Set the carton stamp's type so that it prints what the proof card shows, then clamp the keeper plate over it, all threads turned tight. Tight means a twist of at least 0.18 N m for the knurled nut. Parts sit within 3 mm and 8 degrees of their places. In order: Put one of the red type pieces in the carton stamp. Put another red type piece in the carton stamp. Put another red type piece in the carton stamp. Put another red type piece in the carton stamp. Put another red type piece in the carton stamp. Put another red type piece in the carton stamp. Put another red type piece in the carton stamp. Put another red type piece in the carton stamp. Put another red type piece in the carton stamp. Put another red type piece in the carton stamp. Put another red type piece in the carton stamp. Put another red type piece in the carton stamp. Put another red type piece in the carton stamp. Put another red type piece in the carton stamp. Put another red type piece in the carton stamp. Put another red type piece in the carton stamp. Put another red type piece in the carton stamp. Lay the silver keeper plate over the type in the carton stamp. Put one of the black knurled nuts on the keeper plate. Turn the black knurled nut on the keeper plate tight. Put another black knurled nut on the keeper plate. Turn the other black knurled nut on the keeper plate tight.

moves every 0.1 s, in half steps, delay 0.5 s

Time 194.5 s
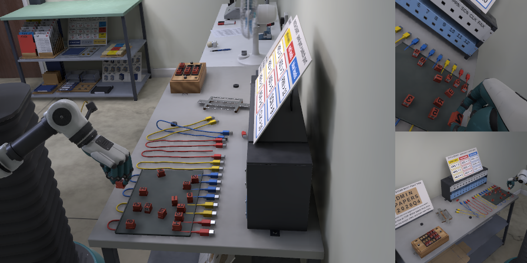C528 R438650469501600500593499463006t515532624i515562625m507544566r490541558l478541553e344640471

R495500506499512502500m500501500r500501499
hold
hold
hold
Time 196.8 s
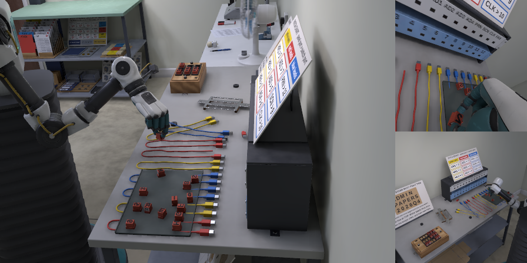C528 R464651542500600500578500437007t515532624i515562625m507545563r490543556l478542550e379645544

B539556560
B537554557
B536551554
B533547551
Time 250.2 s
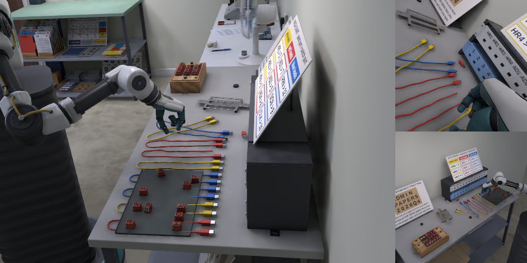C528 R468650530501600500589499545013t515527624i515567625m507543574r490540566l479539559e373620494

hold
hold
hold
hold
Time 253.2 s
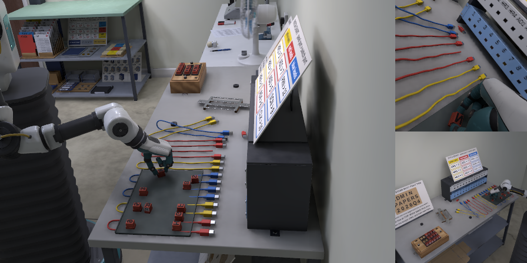C528 R460674512500600500593500537008t515530624i516562626m507543574r490540566l479539559e358631496

R506390521500514500500m500500497l500500498
R515394544500528500500m500500497r500500497l500500498
R525426570500546500500
R531462591499558502500m500500497r500501497l500501498
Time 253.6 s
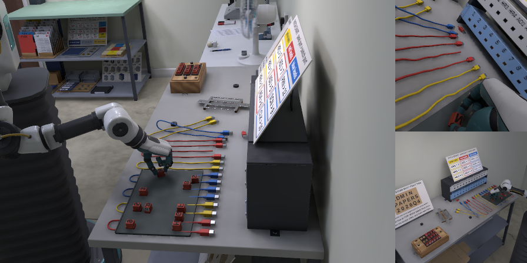C528 R460674512500600500593500537007t515531624i516561625m507543572r490540563l479539557e358630495

R534482599499562502500
R534492599499564502500m500500497
R533498601499566502500m500501498r499501499l500501499
R535500611499572502500
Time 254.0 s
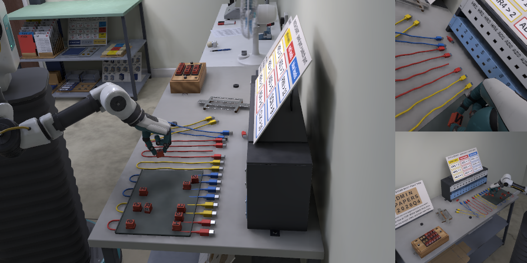C528 R462654518501600500597499524007t515531624i516561625m507544568r490540560l479540554e365631501

R534498609499570502500
R526498587497554500500m500501499r500501499
R515498554498534499500
R505498525
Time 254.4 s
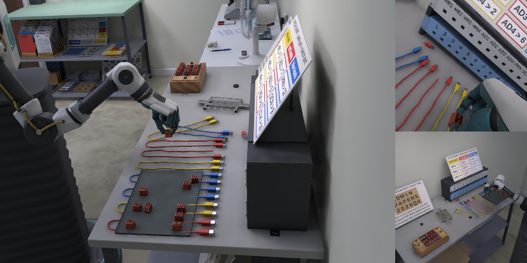C528 R468651534500600500599500486007t516531624i516561625m507544565r490541557l479540552e373639530

hold
hold
hold
hold
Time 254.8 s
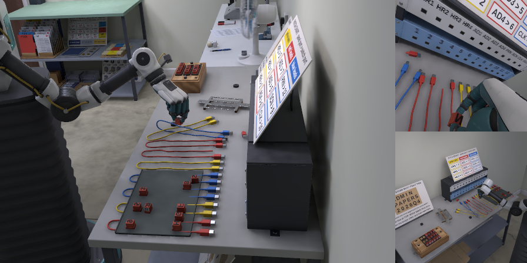C528 R475651555499600500581500441007t516531624i516561625m507545563r490542556l478541551e382632563

hold
B501501501
B506506508
B513513518
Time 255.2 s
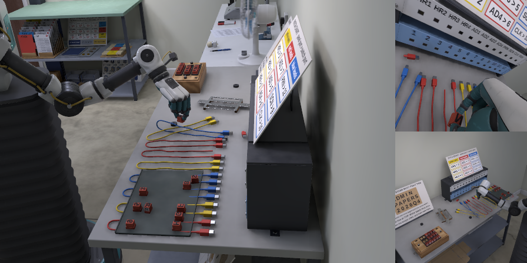C528 R476651557500600500579500438007t516531624i516561625m507545563r490542556l478541551e382631564

R502498507497500500500 B520521528
B527528537
B532535545
B536540552
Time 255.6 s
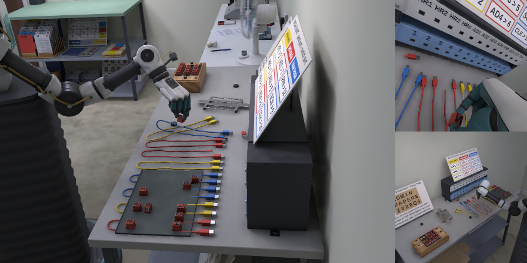C528 R476651558500600500579500439007t516531624i516561625m507545563r490542556l478541551e383631566

B540544558
B541545560
R496496499 B542547562
B542546561
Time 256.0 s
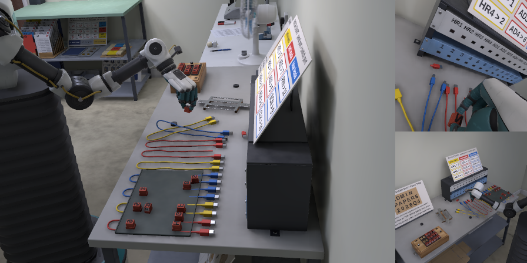C528 R485651585500600500584500446007t516531624i516561625m507545563r490542556l478541551e392631588

B540544557
B536540553
B532535546
B527529538
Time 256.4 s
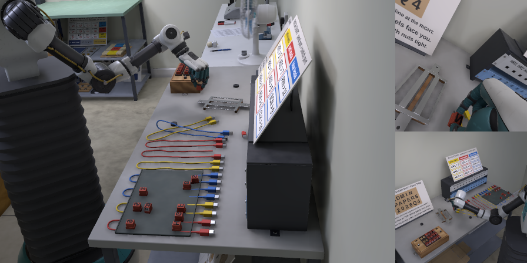C528 R494651631500600499592500460007t516531624i516561625m507545563r490542556l478541551e401631615

B521522530
B514514520
B506506509
hold
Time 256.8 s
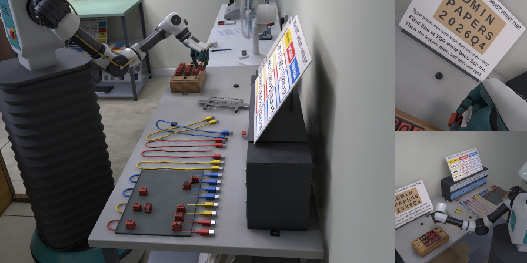C528 R494651690500600499598500478007t516531624i516561625m507545563r490542556l478541551e406632659

hold
hold
hold
R499498507500500500500
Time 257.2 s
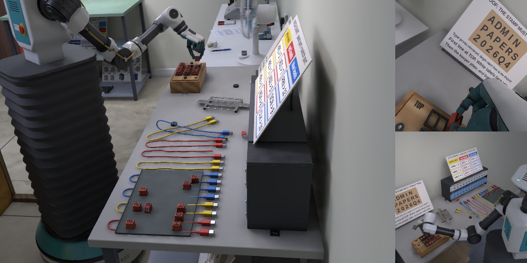C528 R490651714500600499599500486007t516531624i516561625m507545563r490542556l478541551e405632673

hold
hold
hold
hold
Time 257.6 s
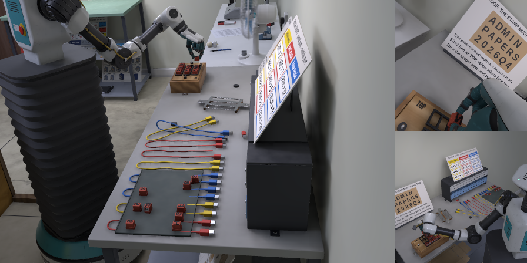C528 R490651713500600500599500486007t516531624i516561625m507545563r490542556l478541551e406631673

hold
R497514500
R496530499500500497500
R494536498
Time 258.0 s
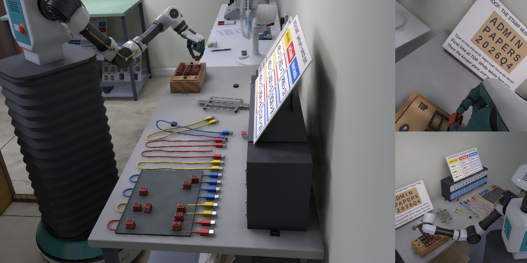C528 R491651714500600500599500486007t516531624i516561625m507545563r490542556l478541551e406631673

R496528499
R497514500
R497504500
hold
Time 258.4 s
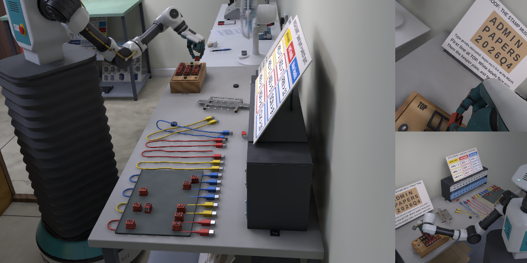C528 R491653713500600500599500486007t516531624i516561625m507545563r490542556l478541551e405632672

hold
hold
R497498500499502502500
R497502500
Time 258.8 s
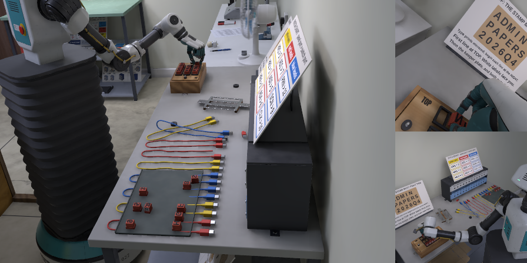C528 R490658713501600500599499486007t516531624i516561625m507545563r490542556l478541551e404633671

R497504500500500500500
R497506500
R497506500
hold
hold
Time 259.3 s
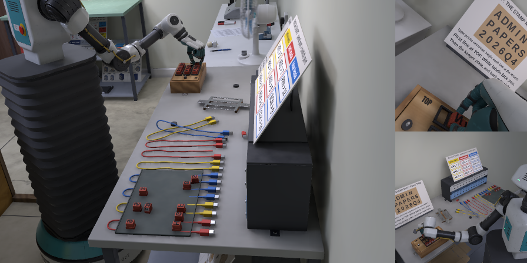C528 R490659713500600499599500485007t516531624i516561625m507545563r490542556l478541551e404633671

hold
Rt501506499i501495499r500501500
Rt500502500i500498500
Rt500499500i500501500r500499500
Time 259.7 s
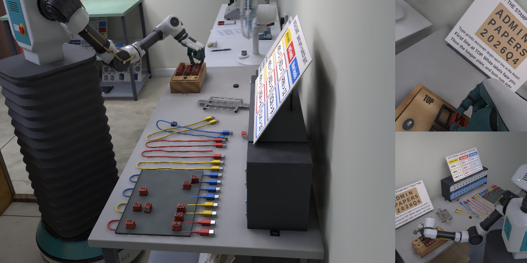C528 R490660713501600499599499486007t516531624i516561625m507545563r490542556l478541551e404634671

Rt500497500i500503500r500499500
Rt500496500
Ri500502500
Rt500499500i499503500m500500502r500499502l500499502
Rm500498507r500499506l500499503
Rm499499504
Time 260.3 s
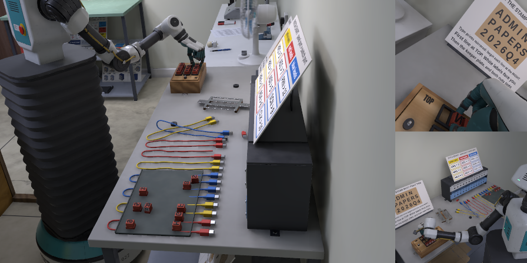C528 R490660713501600499599499486009t515530624i516562626m507545563r490542556l478541551e404634671

Rm499499506l501499505
R497492500m499501504r500500502
R498464499r500500502l501499504
R498438496500496500500m500500502r500500502l500500502
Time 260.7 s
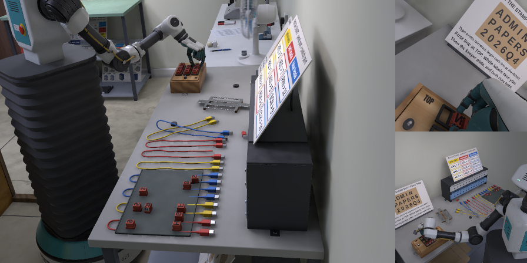C528 R490660713501600499599499486014t515526624i515565626m507545563r490541557l478541552e404634671

R499442483500480500500m500500502r500500502
R500466466500460500500r500500502l500500501
R502488442500438500500m500500502
R504494427500420500500
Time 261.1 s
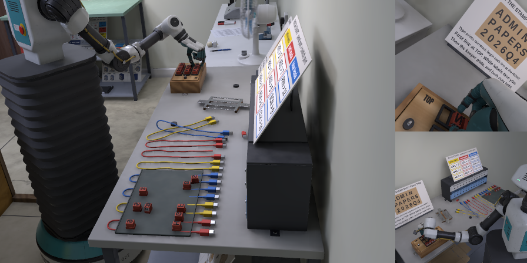C528 R490660713501600499599499486014t515527624i515567626m506544570r490541563l479539557e404634671

R505496423500414500500
R505494426500414500500
R502496429502416501500
R501496430502418501500
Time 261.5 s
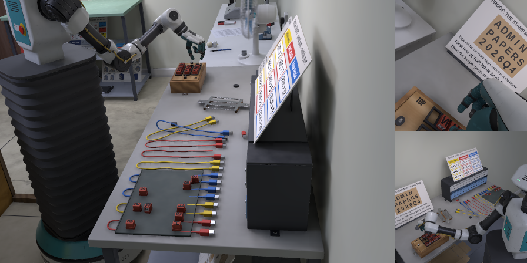C528 R491651709500600500600500504014t515527624i515567626m506544573r490540566l479539559e407636663

R501496430502420501500
R502494429502418501500
R504494427500416503500
R505496426500416503500
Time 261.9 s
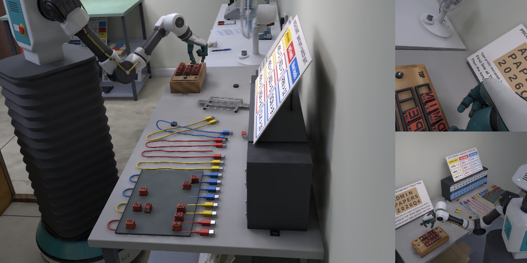C528 R492651695501600499585500553014t515527624i515567626m506544574r490540566l479539560e414639641

R504496433502424501500
R503496450502442501500
R502494470502464501500
R500496487
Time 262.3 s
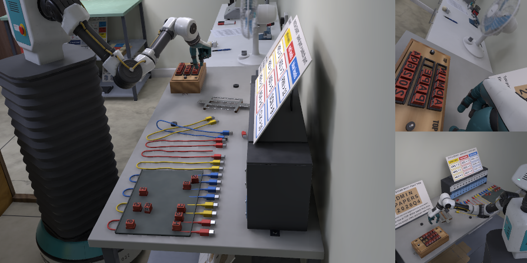C528 R493651679501600499535500594014t515527624i515567626m506544574r490541566l479539560e429624605

hold
hold
hold
hold
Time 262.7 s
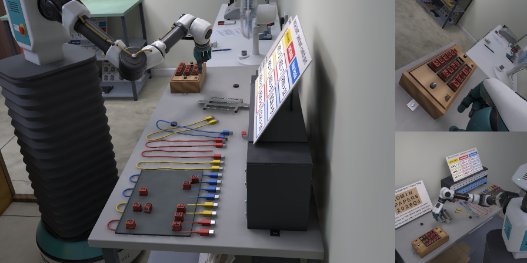C528 R493651668501600500491500600014t515527624i515567626m506544574r490540566l479539560e434615599

B498498499
B496496498
R497496497 B494494496
B491491495
B488489494
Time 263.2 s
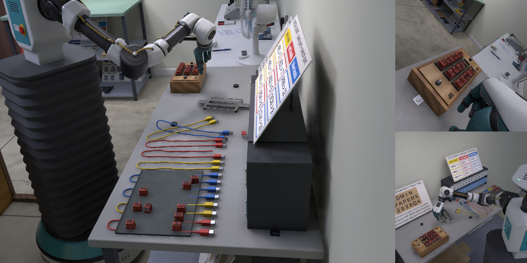C528 R494651666500600500484500599014t515527624i515567626m506544574r490541566l479539560e435614600

B486487492
B485485491
B483483490
B480481489
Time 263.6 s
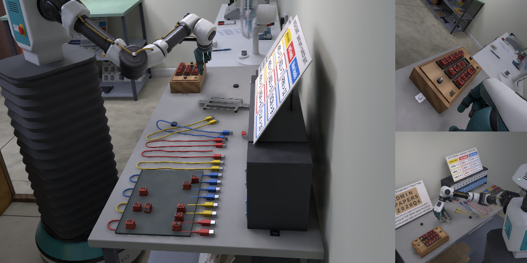C528 R494651663500600500485500599014t515527624i515567626m506544574r490541566l479539560e434614597

B478478487
B476477486
B474476486
B473474485
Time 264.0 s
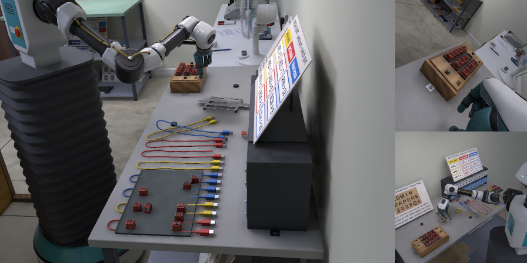C528 R493651649500600500488500599014t515527624i515567626m506544574r490541566l479539560e432614583

B472473484
B470472483
B469471483
B469470482
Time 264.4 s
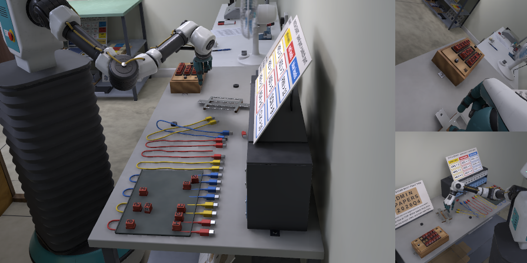C528 R493651632500600500491500600014t515527624i515567626m506544574r490541566l479539560e429614570

B468469482
B467468481
B466468481
B466468481
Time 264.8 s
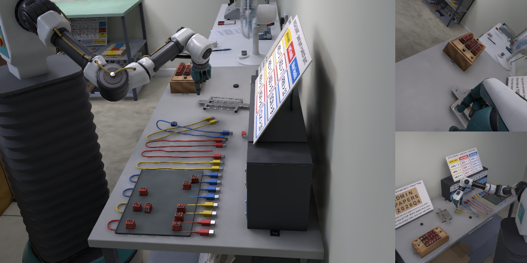C528 R490651608500600500496500600014t515527624i515567626m506544574r490541566l479539560e424614549

B466468481
B466468481
B467468481
B467468481
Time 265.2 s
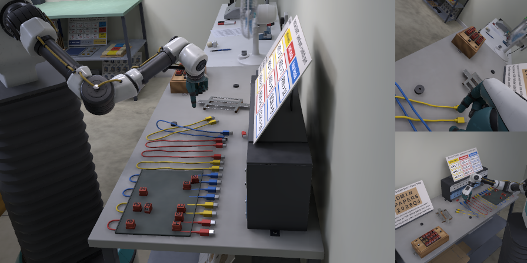C528 R486651576500600500502500600014t515527624i515567626m506544574r490541566l479539560e415614518

B468469482
B469471483
B470471483
B471472483
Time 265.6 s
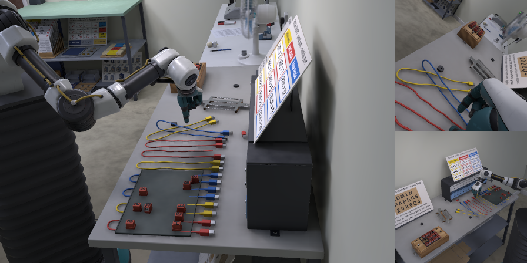C528 R480651548500600500508500600014t515527624i515567626m506544574r490541566l479539560e406614494

B472474484
B474475485
B475476486
B477478487
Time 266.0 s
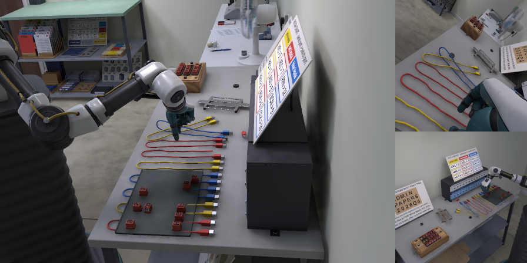C528 R473651520500600500514500599014t515527624i515567626m506544574r490541566l479539560e396614471

B479480488
B481481489
B483483491
B485486492
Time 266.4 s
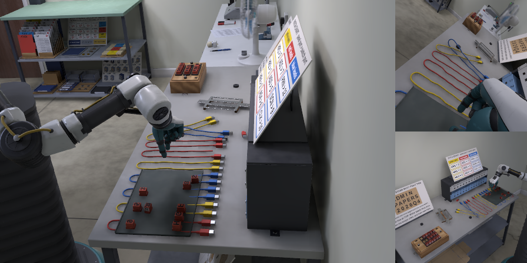C528 R465650498500600500518500598014t515527624i515567626m506544574r490540566l479539560e386614453

B488488493
B490490494
B492492495
B494495497
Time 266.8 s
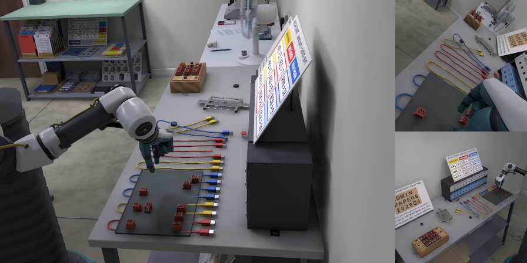C528 R459650481500600500522500598014t515527624i515567626m506544574r490540566l479539560e379614439

B497497498
hold
hold
R499518504
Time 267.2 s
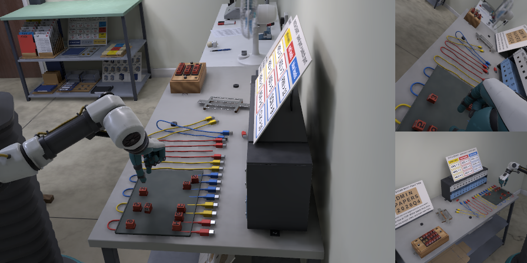C528 R455650472500600500524500597014t515527624i515567626m506544574r490541566l479539560e375614433

R499542504
R498572506500498500500
R498588509
R498582509
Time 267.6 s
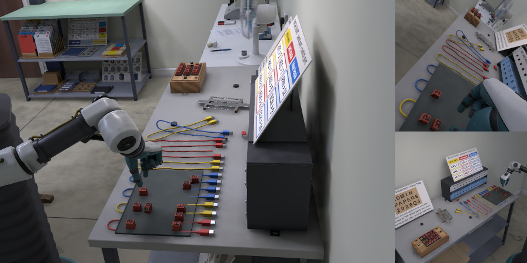C528 R454650469500600500524500597014t515527624i515567626m506544574r490540566l479539560e374614431

R499560507
R497538503
R497524503
R497510500
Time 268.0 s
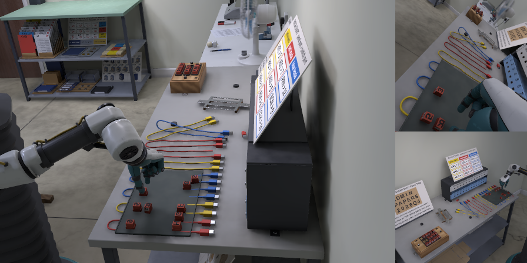C528 R454659470500600500524500597014t515527624i515567626m506544574r490540566l479539560e373618434

hold
hold
hold
hold
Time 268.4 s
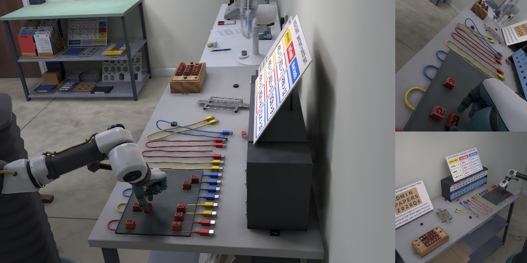C528 R454673471500600500523500597014t515527624i515567626m506544574r490540566l479539560e372624440

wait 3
Rt500505500i501493499
hold
hold
Rt500501500i500499500
Rt500505499i500495499m500500499r500500499l500500499
Rt501508498i501492498m500500497r500500497l501500497
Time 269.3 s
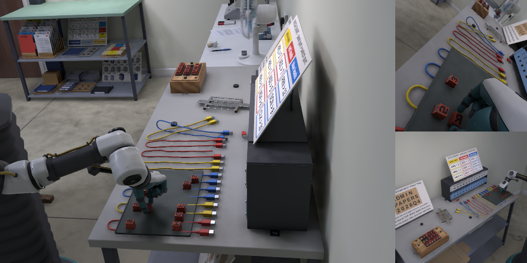C528 R454674471500600500523500597014t515527624i515567626m506544574r490540566l479539560e372625441

R497482500
R497458500t500509498i501491498m500500497r500500497l501500497
R499424504500504500500m500500497r500500497l500500497
R501392511500512500500m500500497r500500497
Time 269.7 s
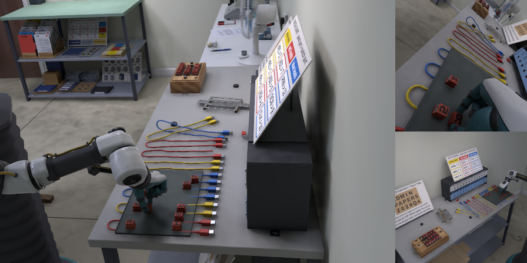C528 R454674471500600500523500597008t515530625i516563625m506544574r490540566l479539560e372625441

R505392522500530500500m500500497r500500497l500500498
R510422537499554502500m500500497r500500497l500501498
R514460551502572501500
R518482562500584500500t501509497m500500497r500501498l500501498
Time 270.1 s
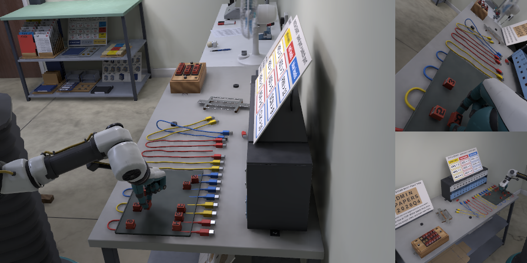C528 R454669471500600500524500597007t515531624i515561625m506544570r490540562l479539556e372624439

R518494562500588500500
R518496565500588500500
R518498562500588500500t501508498m500501498r499501499l500501499
R519498561498586499500
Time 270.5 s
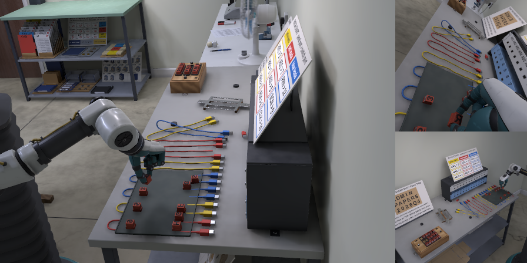C528 R456651477500600500555500584007t515531624i515561626m506544566r490540558l479540553e371621435

R518500559497586500500
R518498562497588500500r500501499
R517498564497588500500
R517498564497586500500
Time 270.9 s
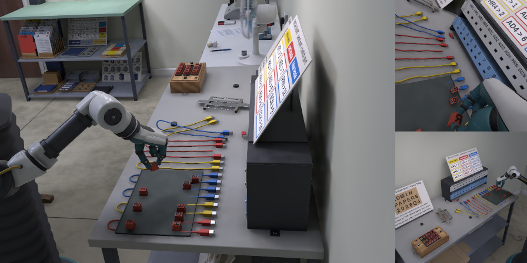C528 R460651489499600501593500537007t515531624i515561626m506545564r490541557l478541551e370636459

R513498556497576500500
R509496542497556500500
R505496525497534500500
R501498511500516500500
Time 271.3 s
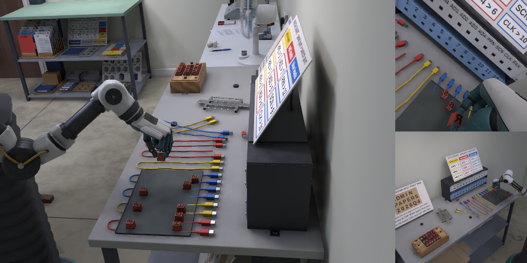C528 R464651500500600501599500484007t515531624i515561626m506545563r490542556l478541551e371640485

hold
R497498500500500500500
hold
hold
